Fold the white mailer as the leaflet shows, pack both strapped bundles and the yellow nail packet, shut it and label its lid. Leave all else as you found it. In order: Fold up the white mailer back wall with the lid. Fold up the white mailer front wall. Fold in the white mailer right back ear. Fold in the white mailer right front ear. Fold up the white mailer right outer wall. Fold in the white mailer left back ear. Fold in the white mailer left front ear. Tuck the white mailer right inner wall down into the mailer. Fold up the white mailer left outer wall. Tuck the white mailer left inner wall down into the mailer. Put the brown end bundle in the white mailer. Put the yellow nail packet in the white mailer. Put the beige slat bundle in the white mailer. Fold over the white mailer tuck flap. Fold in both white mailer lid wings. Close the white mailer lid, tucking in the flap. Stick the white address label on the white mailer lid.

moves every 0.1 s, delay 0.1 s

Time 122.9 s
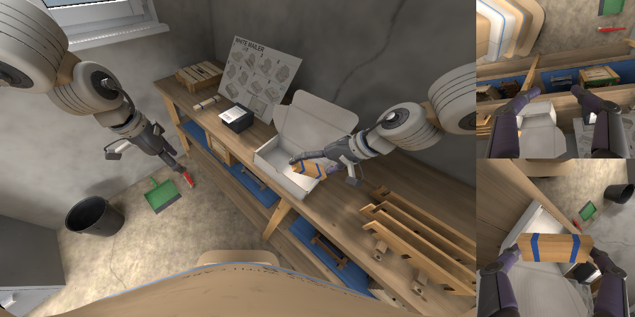C552 R558602318469591526407465511104t500439646i500559647e628521275 L461590314524596517443500582050t500533646i500467646e394515286 E500552

R495498518497524488500
R495498517497523488500
R494498517497523488500
R494498518497523488500
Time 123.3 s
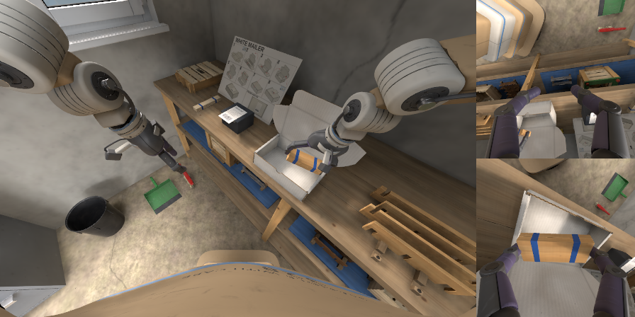C552 R556602326497596528413484546104t500439646i500559647e603511290 L461590314524596517443500582050t500533646i500467646e394515286 E500552

R495499517497522489500e445494517
R496499515498521490500e448495512
R498498511498516492500
R498498507499510495500
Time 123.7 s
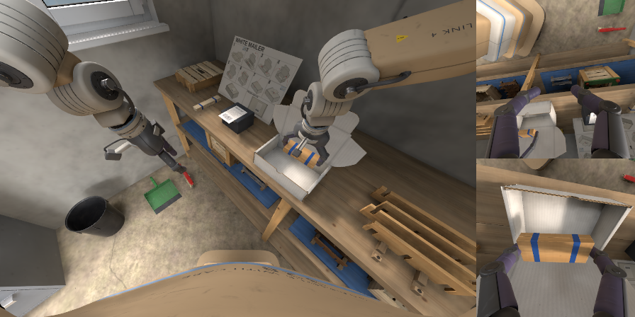C552 R555602333518596521428498569104t500439646i500559647e584509295 L461590314524596517443500582050t500533646i500467646e395515286 E500552

hold
R501499500501501499500
hold
hold
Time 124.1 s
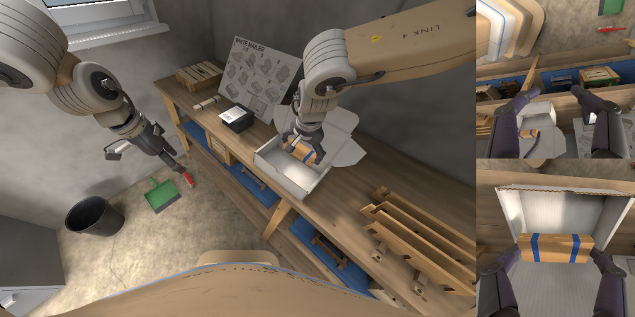C552 R555602334521595521431500572104t500439646i500559647e581509296 L461590314524596517443500582050t500533646i500467646e394515286 E500552

R500499499500500500500
hold
R502501500
R504504501
R507511503
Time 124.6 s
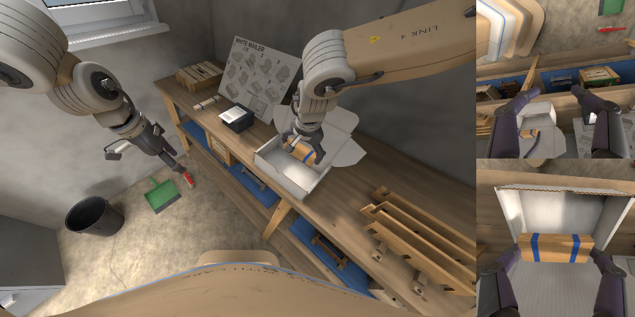C552 R555603334521596521431500572104t500439646i500559647e581510296 L461590314524596517443500582050t500533646i500467646e394515286 E500552

R510518506
R512524508
R511527508
R509528506
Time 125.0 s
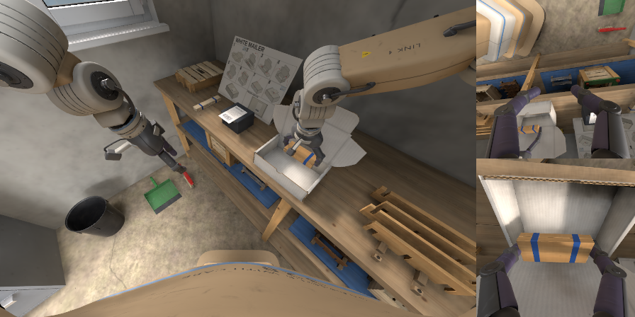C552 R559610337521596520431500572104t500439646i500559647e582515298 L461590314524596517443500582050t500533646i500467646e394515286 E500552

R507527504
R506524503
R504522503
R503520502e501521504
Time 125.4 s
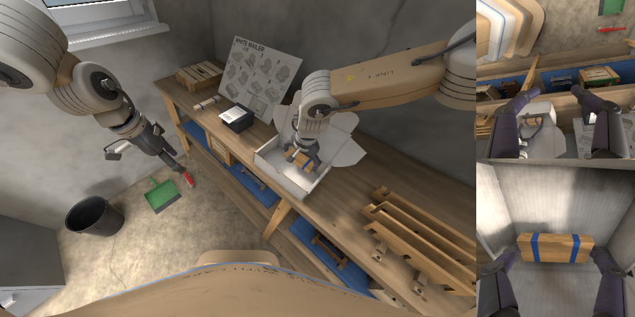C552 R562621339521596520431500572104t500439646i500559647e583523300 L461590314524596517443500582050t500533646i500467646e394515286 E500552

R502516501e503520503
R502512500e503517502
R502508499e503512501
R501504499e501509501
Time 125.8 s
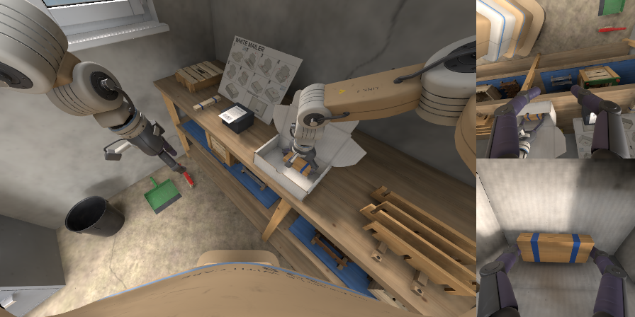C552 R563629340521596520431500572104t500439646i500559647e584531302 L461590314524596517443500582050t500533646i500467646e394515286 E500552

hold
hold
hold
hold
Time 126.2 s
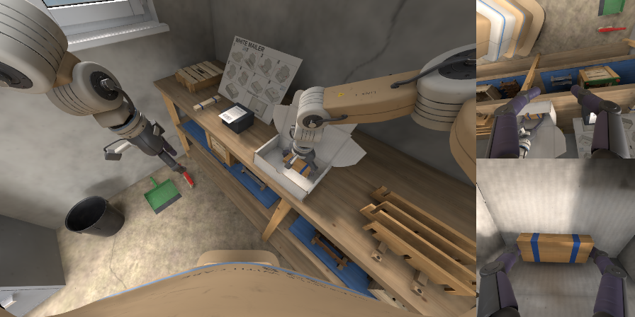C552 R563630340521596521431500572104t500439646i500559647e584532302 L461590314524596517443500582050t500533646i500467646e394515286 E500552

hold
hold
R501499499
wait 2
R501499498
hold
Rt500514502i500479501
Rt500505501i500493501
Rt500499500i500501500
Rt500497500i500503500
Rt500495500i500504501
Rt500492499i500508500
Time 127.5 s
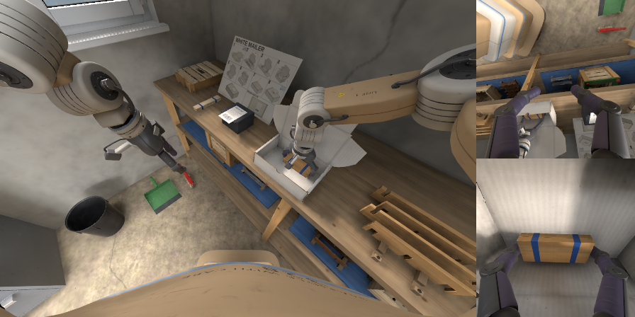C552 R563630340521596521431500572109t500437646i500562647e585532302 L461590314524596517443500582050t500533646i500467646e394515286 E500552

Rt500495500i500506500
hold
hold
hold
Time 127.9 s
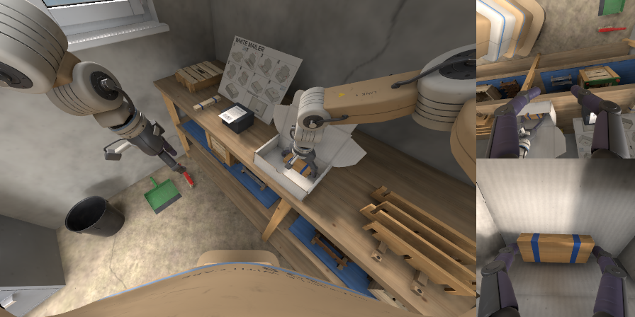C552 R563631340521596521431500572123t500430646i500569647e584532302 L461590314524596517443500582050t500533646i500467646e394515286 E500552

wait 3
R500498499
R500496499
R500492499
R501486498
R500478497
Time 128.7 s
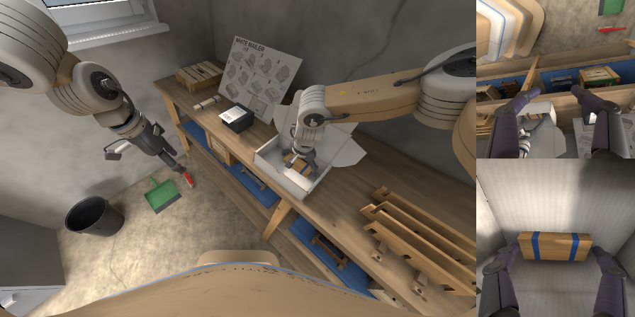C552 R563628340521595521431500572123t500430646i500569647e585531301 L461590314524596517443500582050t500533646i500467646e394515286 E500552

R498470496
R495463494
R494460493500499500500e497471494
R493462491500495500500e496468492
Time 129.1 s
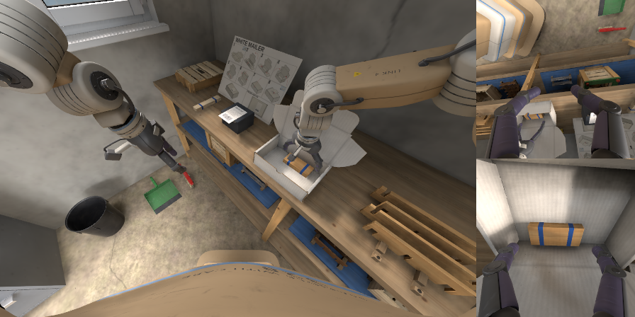C552 R561614338521595521430499572123t500430646i500569647e586521299 L461590314524596517443500582050t500533646i500467646e394515286 E500552

R493467489499490500500e500472491
R493476488499483500500e506479491
R494483487499478500500
R494487486500474500500
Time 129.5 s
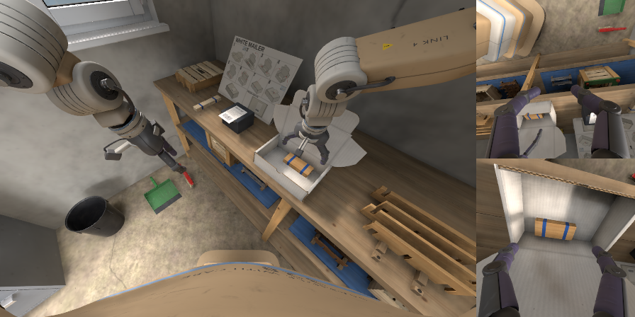C552 R558604335517596524419500559123t500430646i500569647e587513296 L461590314524596517443500582050t500533646i500467646e394515286 E500552

R493490486500472500500
R493490486500471500500
R493490486500471500500
R494490486500471500500
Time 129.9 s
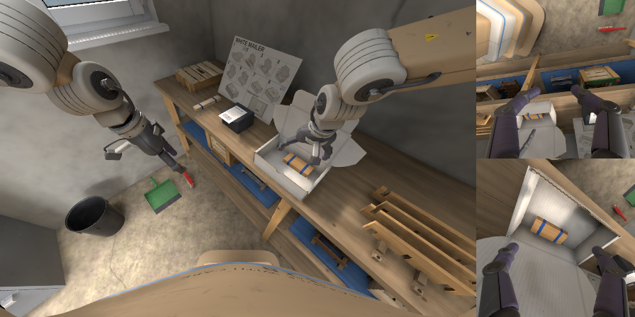C552 R555600330507595529403500523123t500430646i500569647e593509293 L461590314524596517443500582050t500533646i500467646e394515286 E500552

R494490487499471500500
R493490487499471500500
R493490486500471500500
R494490487500471500500
